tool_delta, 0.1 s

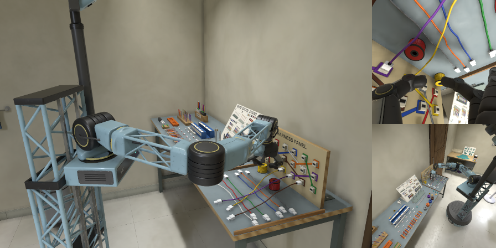R 380 615 1259, 15 90 40, -90 -5 43, 30, tips 0 -28 158, 30 125 157, 0 25 160, -30 124 157. Base. Camera 719, -1 29 96, 100 4 0

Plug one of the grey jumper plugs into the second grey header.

R482548524486502473499t500500500i500500500m500500500r500501499 B500500500
